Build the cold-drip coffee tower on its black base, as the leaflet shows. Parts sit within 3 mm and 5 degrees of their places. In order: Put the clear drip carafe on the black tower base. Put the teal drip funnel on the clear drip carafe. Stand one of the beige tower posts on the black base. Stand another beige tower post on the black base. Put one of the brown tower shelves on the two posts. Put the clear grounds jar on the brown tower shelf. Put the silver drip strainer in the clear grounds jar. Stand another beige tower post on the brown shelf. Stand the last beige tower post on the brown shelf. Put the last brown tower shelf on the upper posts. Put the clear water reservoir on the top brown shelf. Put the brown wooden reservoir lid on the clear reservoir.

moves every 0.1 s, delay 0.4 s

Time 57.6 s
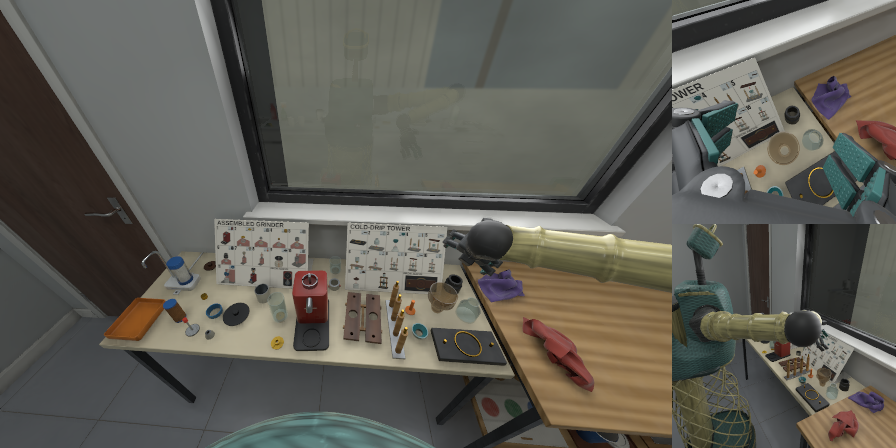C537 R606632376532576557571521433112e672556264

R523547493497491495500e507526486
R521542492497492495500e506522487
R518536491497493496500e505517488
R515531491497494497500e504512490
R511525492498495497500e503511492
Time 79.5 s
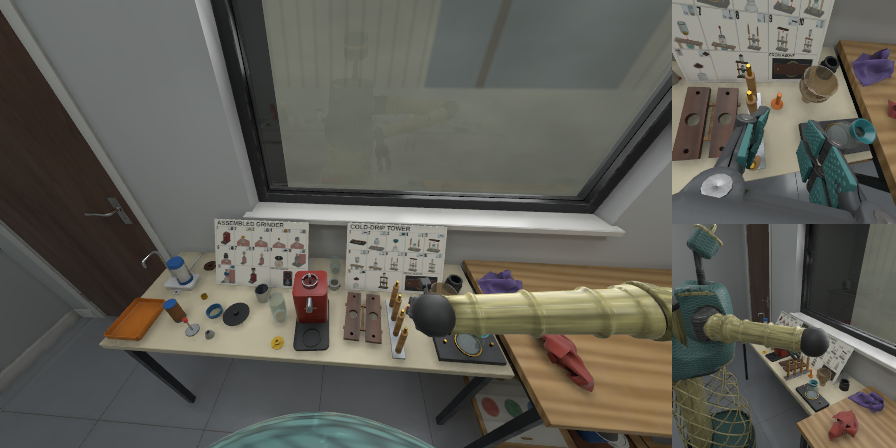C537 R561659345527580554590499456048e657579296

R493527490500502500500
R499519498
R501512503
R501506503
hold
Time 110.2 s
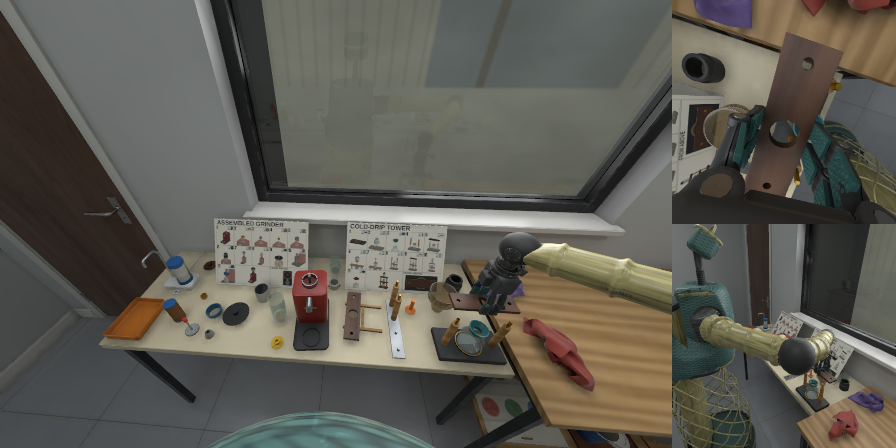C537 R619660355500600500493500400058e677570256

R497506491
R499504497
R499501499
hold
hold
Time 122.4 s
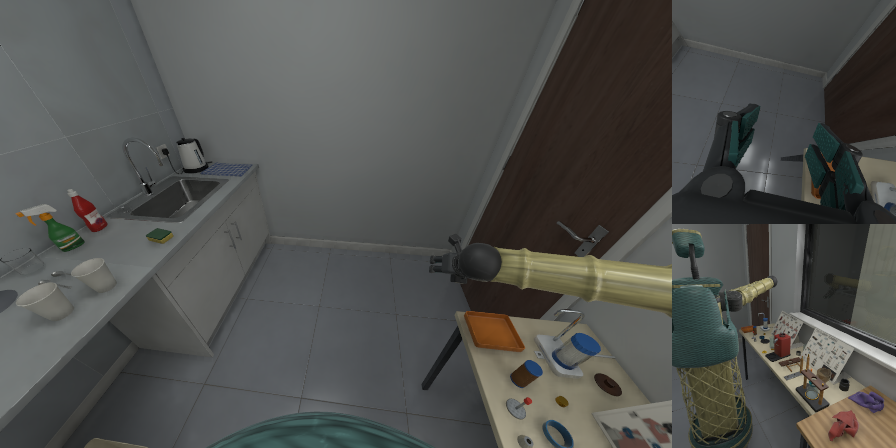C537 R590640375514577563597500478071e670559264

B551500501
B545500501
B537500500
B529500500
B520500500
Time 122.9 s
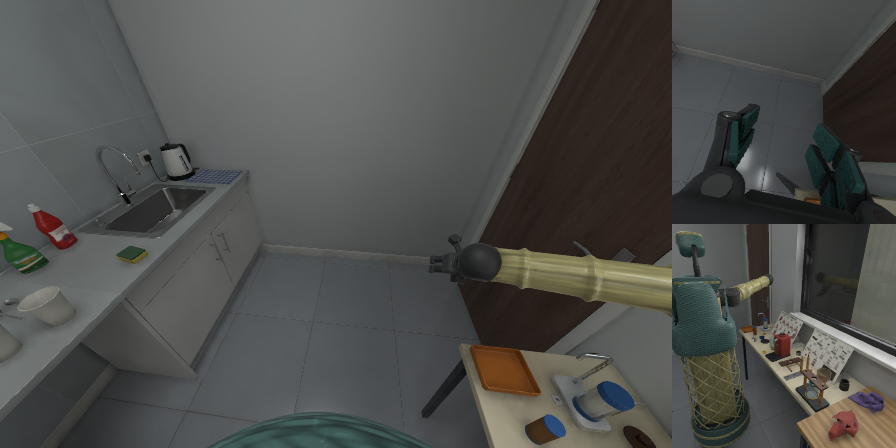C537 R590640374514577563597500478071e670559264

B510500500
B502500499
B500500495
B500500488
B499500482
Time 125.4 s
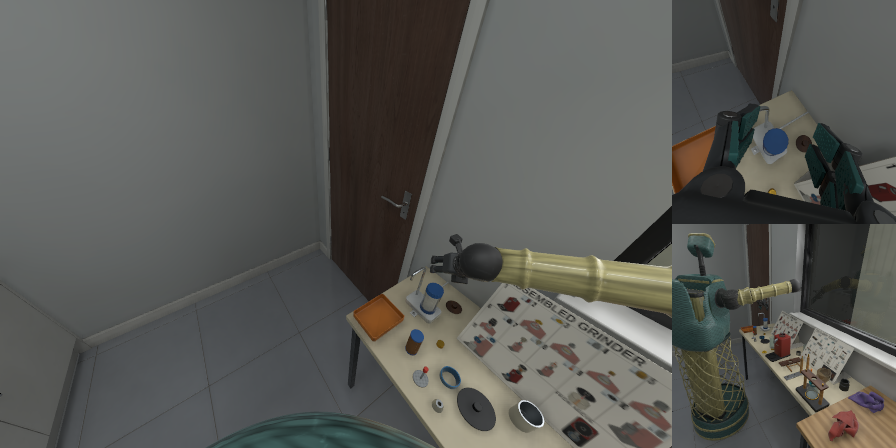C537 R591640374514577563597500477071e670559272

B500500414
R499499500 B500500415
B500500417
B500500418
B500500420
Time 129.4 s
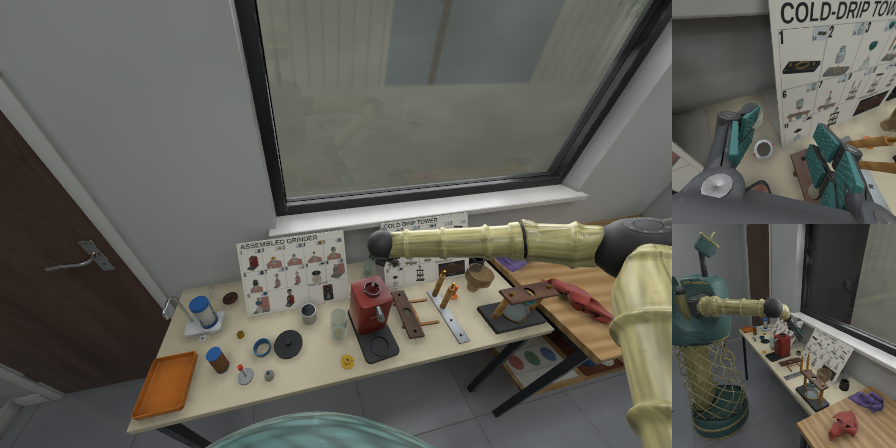C537 R547661407526579555591500458071e632569320

R493526512500502500500
R499518509
R501511505
R501505502
hold
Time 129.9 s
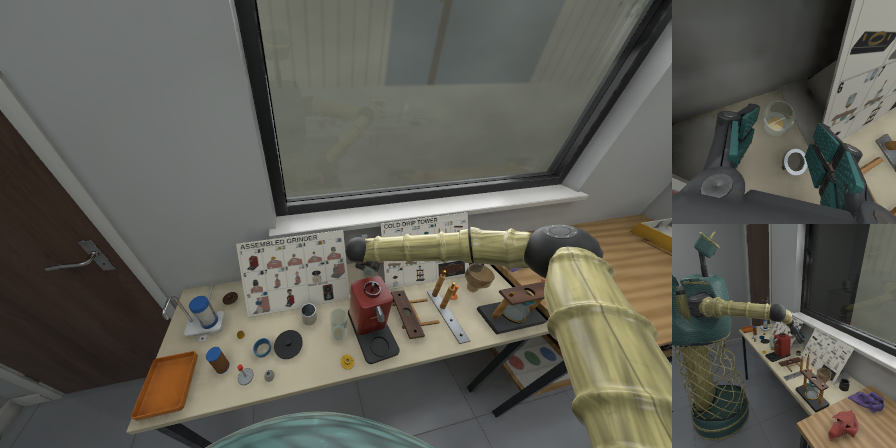C537 R535679417529580552588500452071e614582332

hold
hold
R501499500
hold
R502499500
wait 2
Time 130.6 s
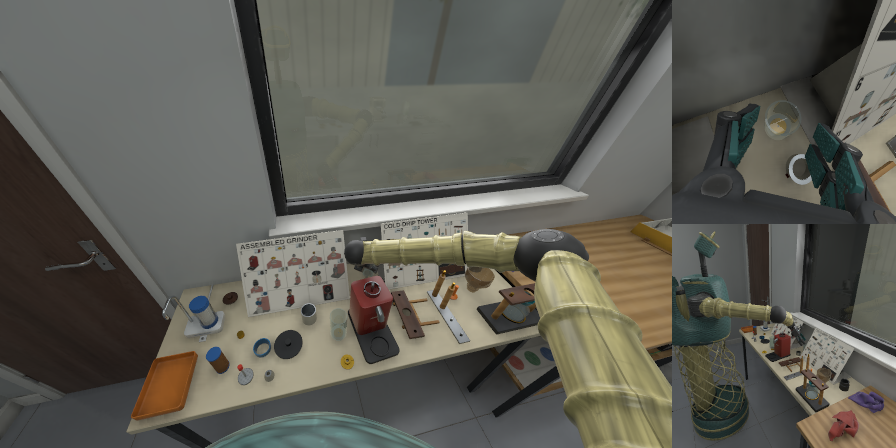C537 R535683419529580552587500451071e611586333

hold
R501506503
R502513508
R503521512
R504525513
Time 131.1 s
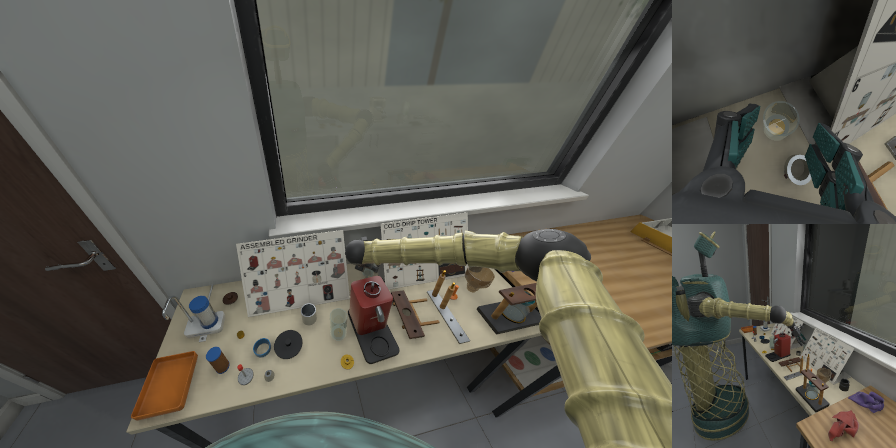C537 R536683419529580552587500451071e612586333

R505523512
R505518510
R503513507
R502508504
R501503502
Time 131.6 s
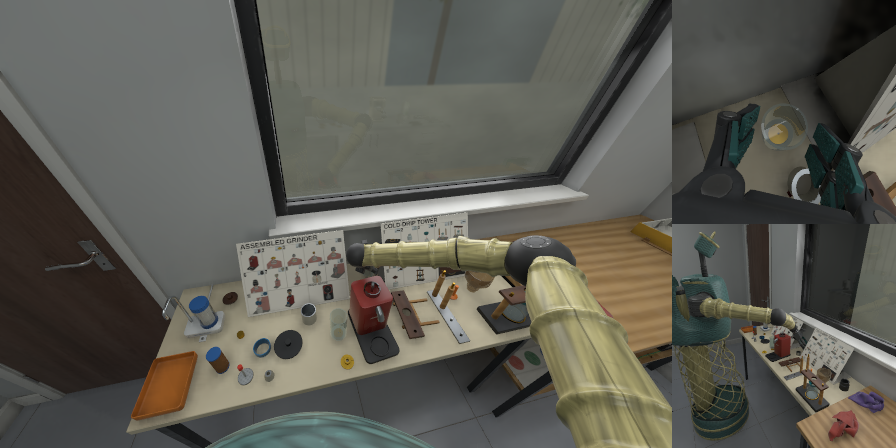C537 R538693424530580552587499451071e609591334

hold
R499500500
hold
hold
hold
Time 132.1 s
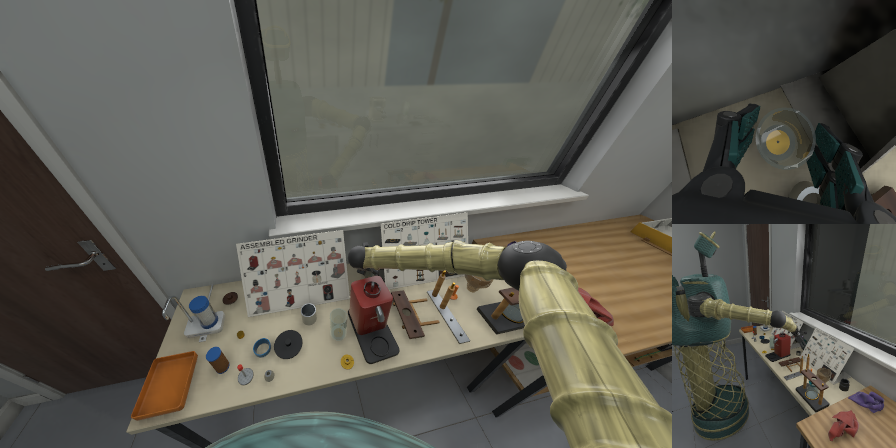C537 R539698427530580552587499451071e607595334

hold
R499500499
hold
hold
R501500500
hold
R500500500500500500477
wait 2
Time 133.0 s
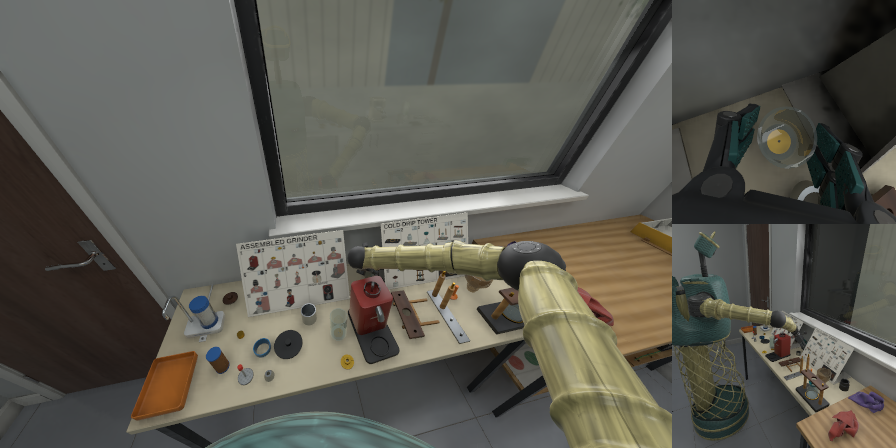C537 R539698427529580552587500451071e607595334

hold
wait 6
R498492496
R496483492
R494475491
R494472490e507487498
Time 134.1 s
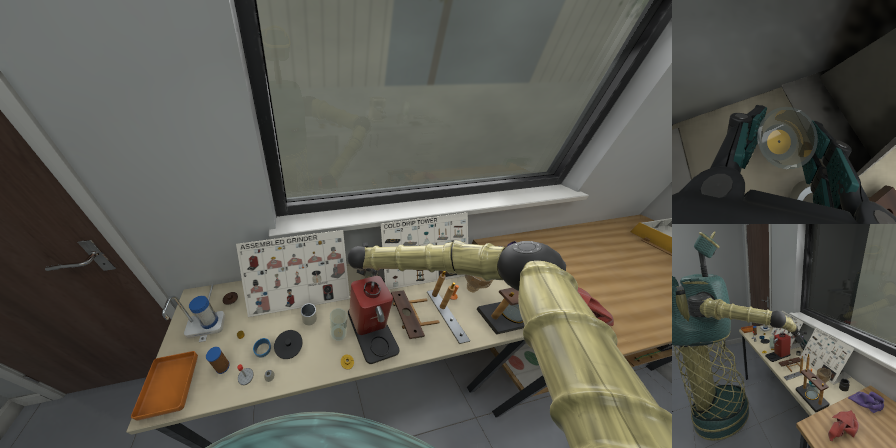C537 R539698427529580552587500451055e607595334

R495466491500500500500
R497460493
R499451496
R503448497
R510447497
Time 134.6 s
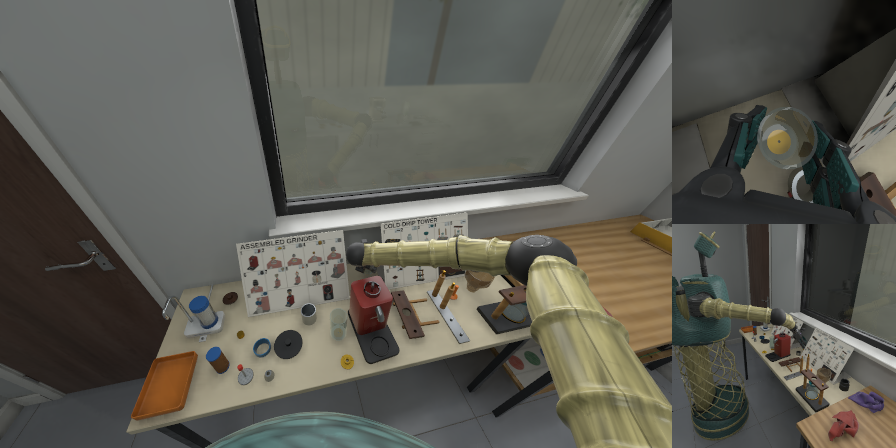C537 R537689423529580552587500451055e610590334

R518449496
R529456493
R537464489
R545474487
R549484486
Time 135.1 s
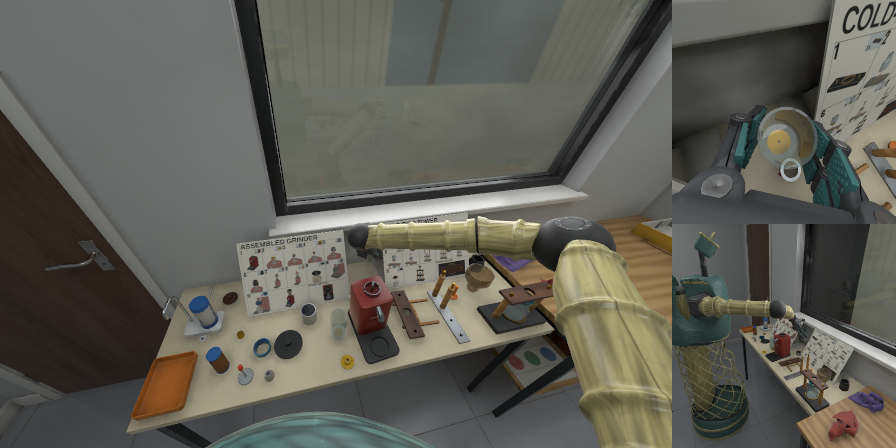C537 R538664421529580553588500452055e616575331

R552492486
R552497485e539500466
R552498485
R553499485
R553499485
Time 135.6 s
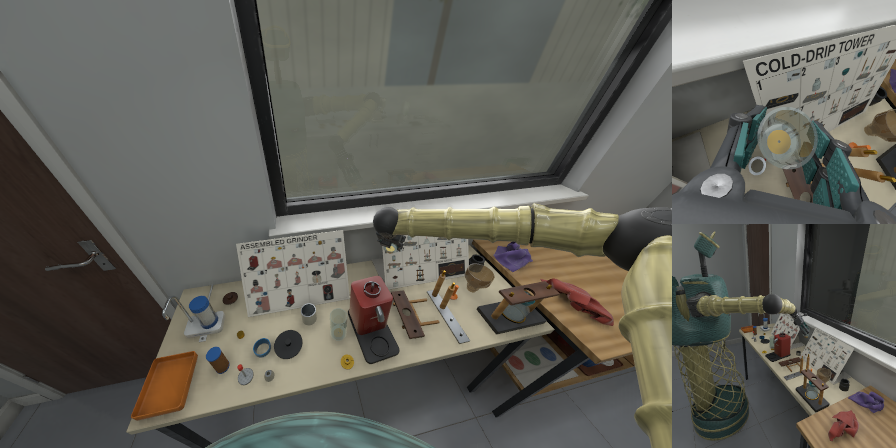C537 R558647415529580553588500452055e634563317

R551500484
R551500484
R552500485500500499500
R551499485e526504460
R551500484
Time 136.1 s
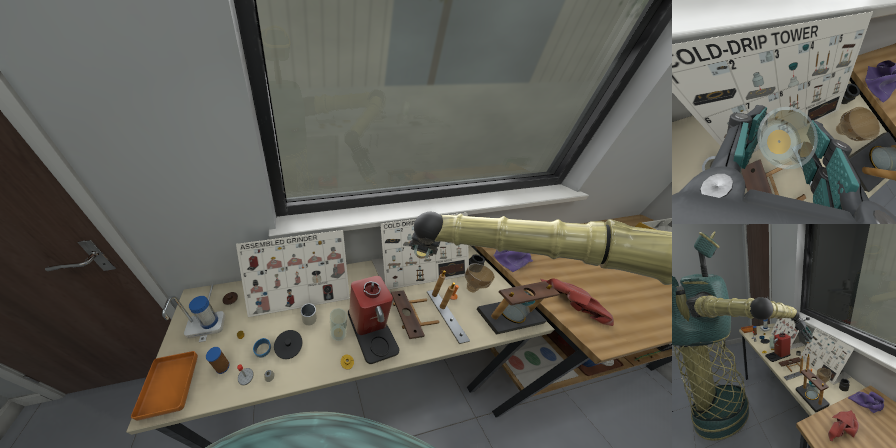C537 R587646406529580553588500452055e653562298

R551502485500500500500
R551502485
R551502485
R551502485
R551503484e515508461
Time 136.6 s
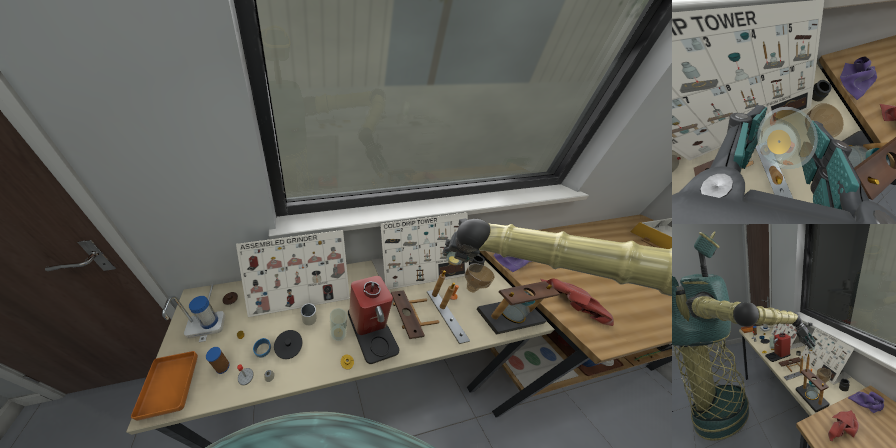C537 R615646398529580553588500452055e668564277

R551504484
R551505485
R549503486
R548504485
R546504485
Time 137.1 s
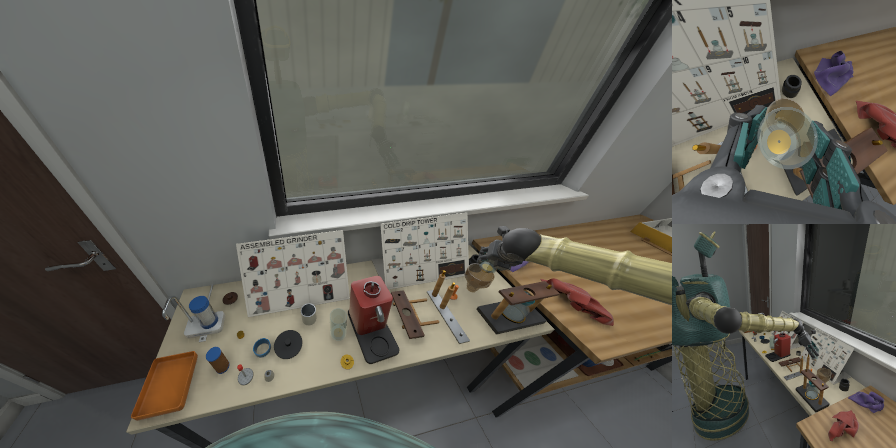C537 R643648389529580553588500452055e677566256

R538506488
R529508492
R516509495500499499500
R506509498
R500505499
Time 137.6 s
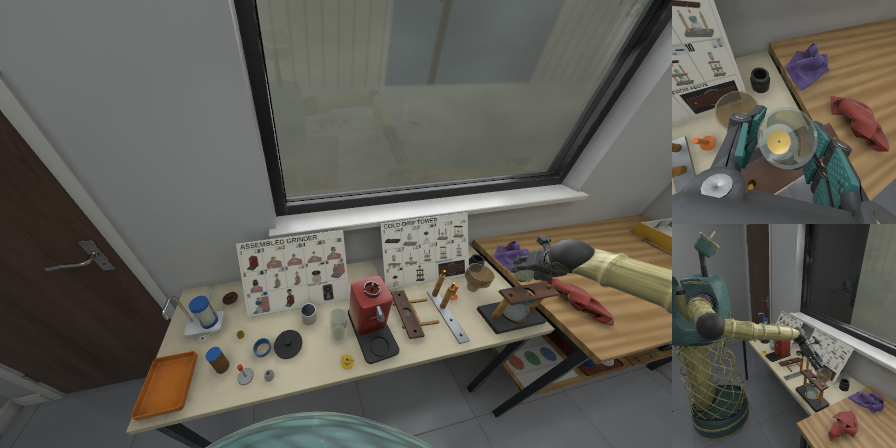C537 R673652380529580553588500452055e681569238

hold
hold
hold
R498499501
hold
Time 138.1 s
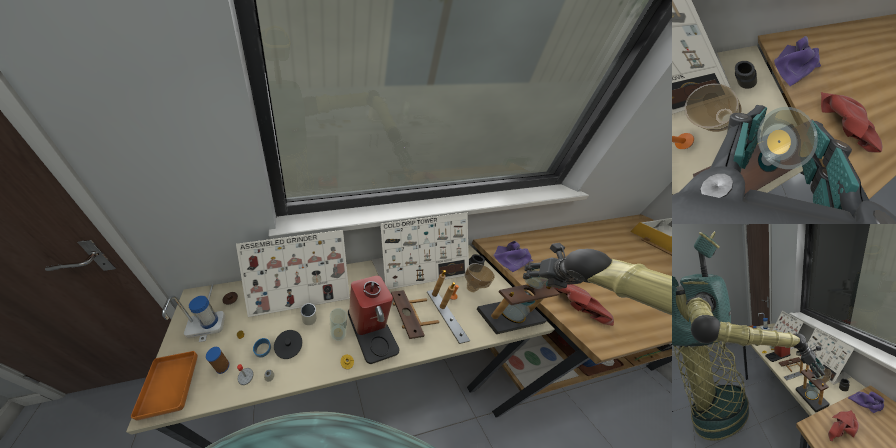C537 R679656378529580553588499453055e682571236

hold
hold
hold
hold
R498498499
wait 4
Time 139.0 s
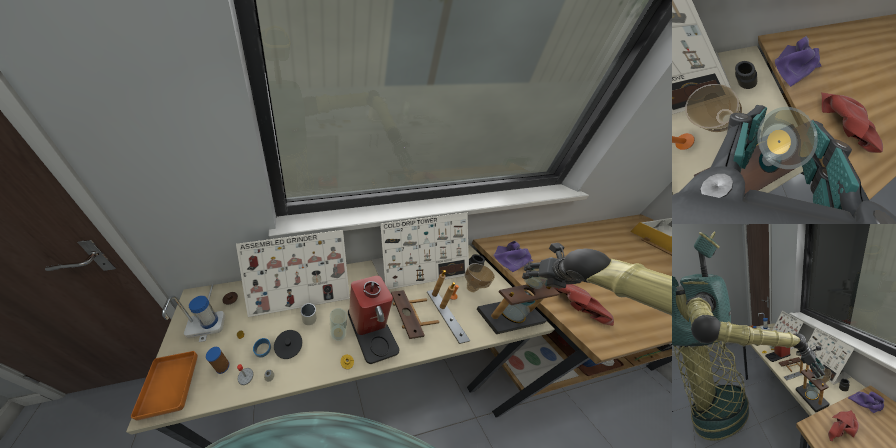C537 R679656379529580553588499453055e682571237

R500499499
hold
hold
hold
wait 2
R498499501
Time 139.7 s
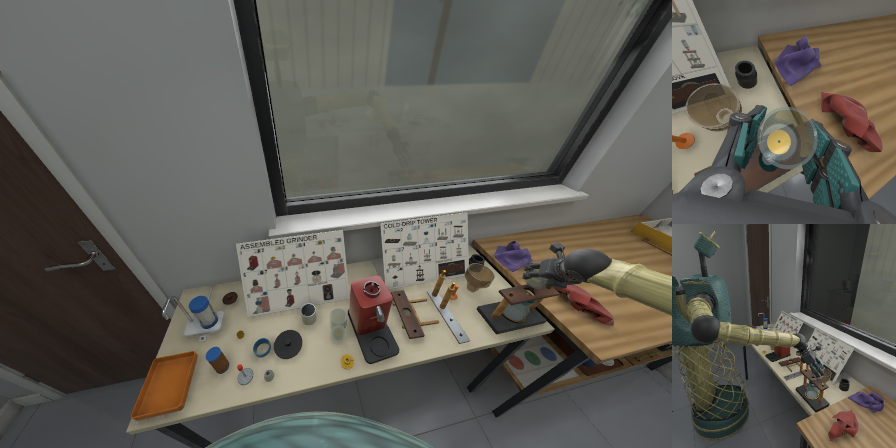C537 R679656378529580553588499453055e682571236

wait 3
R498498499
R496499497
R496499496
R496499495
R496499495
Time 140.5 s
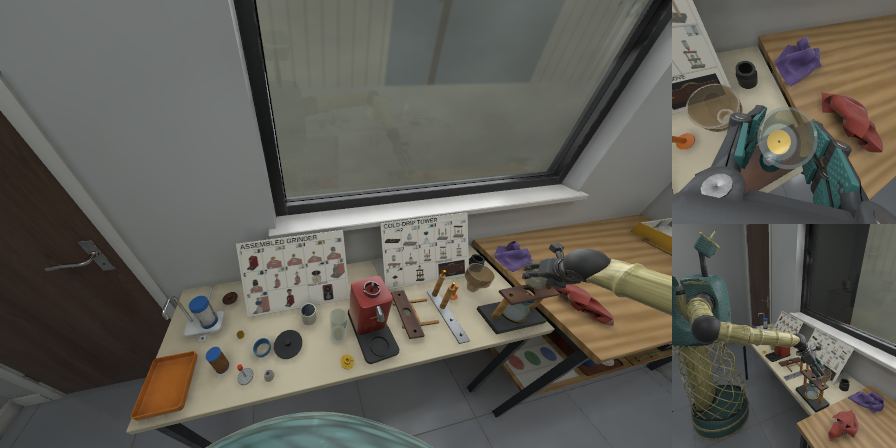C537 R678656379529580553588499453055e682571237

R496500495
R496500495
R496500495
R496499495
R496499496
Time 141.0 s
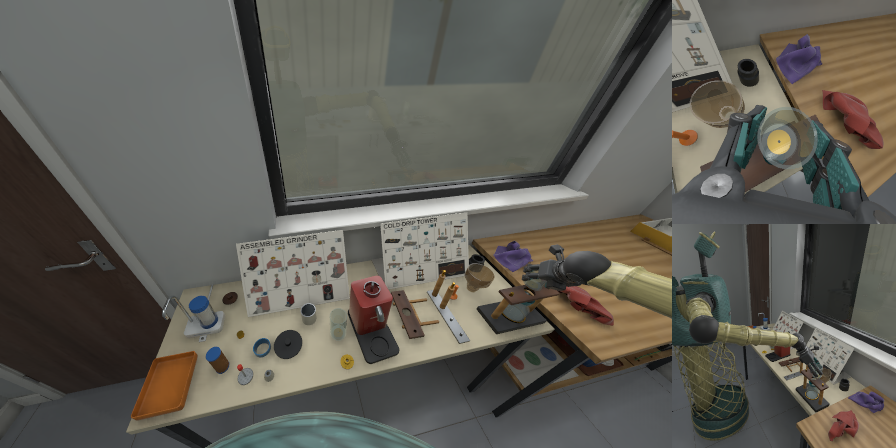C537 R677656376529580553588500453055e682571235

R496500495
R497501496e501504495
R499502498
R499503500
R499504500
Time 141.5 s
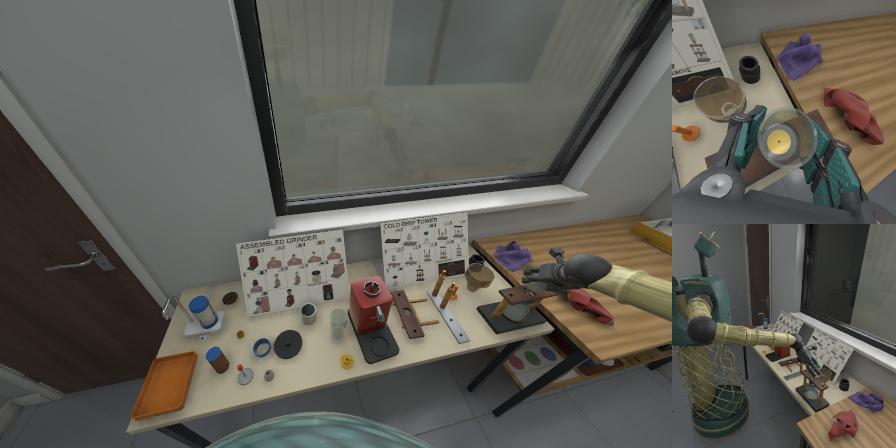C537 R675657374529580553588499453055e682571233

R499505500
R499505499
R499504499
R499504500
R498505501
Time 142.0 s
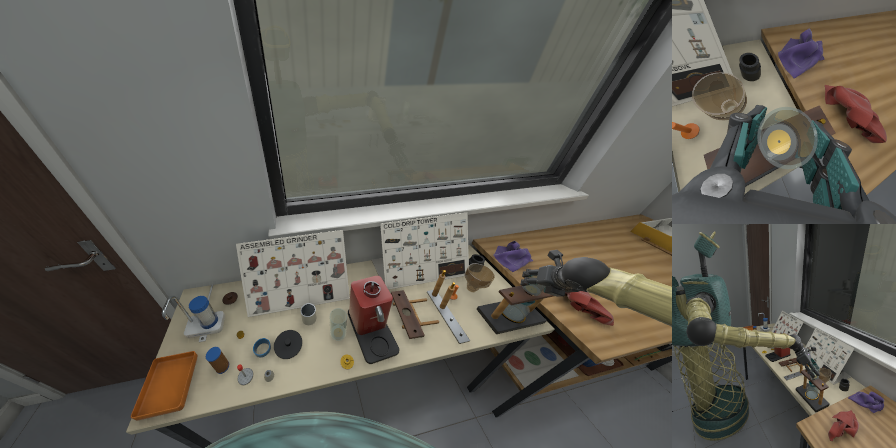C537 R675659373529580553588499453055e682572232

R498505501
R499504500
R499499499
hold
R500499501
